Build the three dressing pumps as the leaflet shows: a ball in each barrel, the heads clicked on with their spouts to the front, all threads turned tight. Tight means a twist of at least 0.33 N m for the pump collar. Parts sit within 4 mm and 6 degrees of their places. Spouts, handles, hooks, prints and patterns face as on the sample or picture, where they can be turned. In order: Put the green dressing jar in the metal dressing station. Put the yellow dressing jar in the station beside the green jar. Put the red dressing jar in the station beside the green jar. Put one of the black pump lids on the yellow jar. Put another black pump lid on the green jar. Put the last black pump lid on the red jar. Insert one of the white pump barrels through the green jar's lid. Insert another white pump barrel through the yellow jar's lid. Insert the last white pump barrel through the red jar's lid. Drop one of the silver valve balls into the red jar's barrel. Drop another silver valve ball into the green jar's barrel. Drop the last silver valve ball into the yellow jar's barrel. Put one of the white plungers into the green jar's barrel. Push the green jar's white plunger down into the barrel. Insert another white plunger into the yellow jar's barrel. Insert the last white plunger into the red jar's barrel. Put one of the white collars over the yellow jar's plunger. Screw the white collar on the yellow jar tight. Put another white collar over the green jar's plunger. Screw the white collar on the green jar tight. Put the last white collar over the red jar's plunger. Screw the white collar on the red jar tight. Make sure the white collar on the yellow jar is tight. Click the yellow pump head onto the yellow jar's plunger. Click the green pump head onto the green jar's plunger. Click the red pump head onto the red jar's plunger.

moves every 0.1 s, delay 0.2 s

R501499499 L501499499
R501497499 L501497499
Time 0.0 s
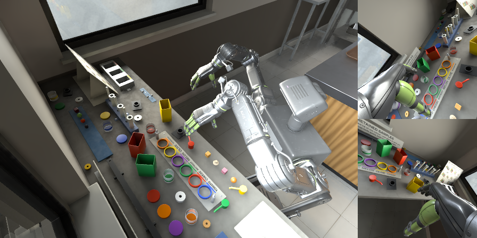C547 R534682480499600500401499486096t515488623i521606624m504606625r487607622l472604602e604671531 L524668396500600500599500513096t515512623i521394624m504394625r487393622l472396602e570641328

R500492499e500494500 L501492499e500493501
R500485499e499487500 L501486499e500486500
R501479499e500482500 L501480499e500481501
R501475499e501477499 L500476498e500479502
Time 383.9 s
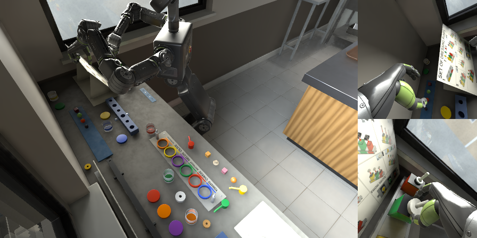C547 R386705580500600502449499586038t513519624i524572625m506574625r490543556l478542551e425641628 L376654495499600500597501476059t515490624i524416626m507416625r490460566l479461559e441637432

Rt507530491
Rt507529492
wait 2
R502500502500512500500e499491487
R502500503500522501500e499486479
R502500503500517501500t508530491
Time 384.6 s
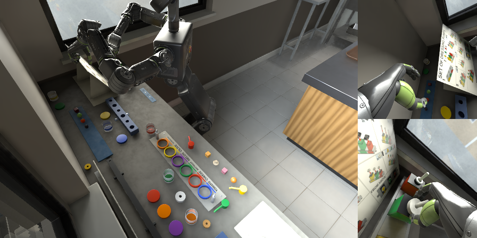C547 R386705581500600502449498586039t513519624i525572625m507574625r490543556l478542551e425641628 L376654495499600500597501476059t515490624i524416626m507416625r490460566l479461559e441637432

hold
Rt512530492i496486497
hold
hold
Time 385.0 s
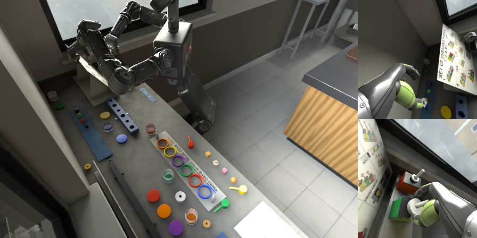C547 R386705581500600501468499595038t511519624i526571625m507574625r490543556l478542551e425637623 L376654495499600500597501476059t515490624i524416626m507416625r490460566l479461559e441637433

hold
hold
Rt513530492
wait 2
R502500502501506500500
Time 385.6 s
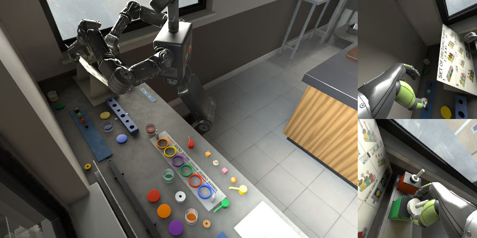C547 R386705581500600501468499595038t512519624i525571625m507574625r490543556l478542551e425637623 L376654495499600500597501476059t515490624i524416626m507416625r490460566l479461559e441637433

R502500502501510500500e499497489
R503500502501508500500t513530491
hold
Rt515529492
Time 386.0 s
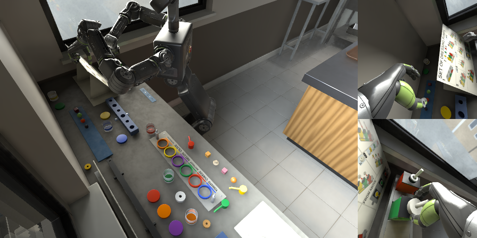C547 R386705581500600501473499596038t512519624i525571626m507574625r490543556l478542551e425637621 L376654495499600500597501476059t515490624i524416626m507416625r490460566l479461559e441637433

R503499503500502500500t515531491i496485496
hold
hold
hold
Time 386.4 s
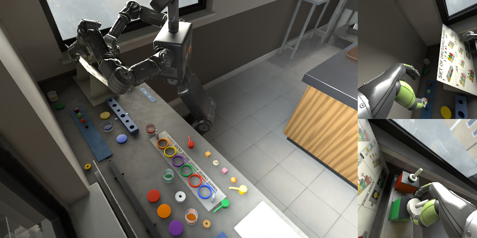C547 R386705581500600501475499597038t513519624i525571626m507574625r490543556l478542551e425636621 L376654495499600500597501476059t515490624i524416626m507416625r490460566l479461559e441637433

hold
Rt516531491m498484495
hold
R502500502
hold
R502500502500501500500
R501500502500495500500
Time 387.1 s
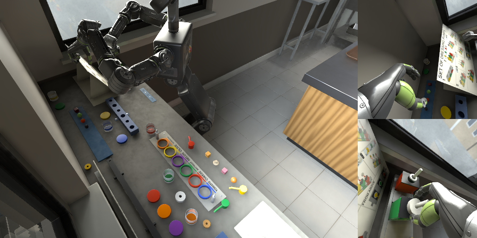C547 R386705581500600501475499597038t513519624i525572626m506573625r490543556l478542551e425636621 L376654495499600500597501476059t515490624i524416626m507416625r490460566l479461559e441637433

R499500502501490500500t513524494i497488497m499489496
R499499502501493500500t503508499i499496499m500496499
R500498502t497499500i501501500m500502500
Rt497498500i501503500m500504500
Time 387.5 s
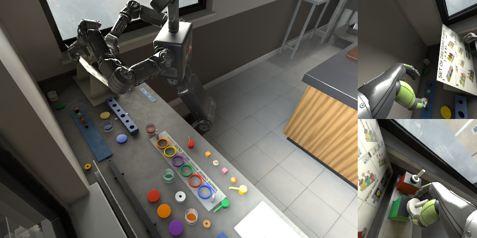C547 R386705581500600502465499594039t517518624i524572626m506573625r490543556l478542551e426636622 L376654495499600500597501476059t515490624i524416626m507416625r490460566l479461559e441637433

Rt499496500i500505500m500505500
Rt500491500i499513500m500510500r500498504l500499504
Rt501492500i499509500m500507500l500499503
Rt501496500r500498507l501498506
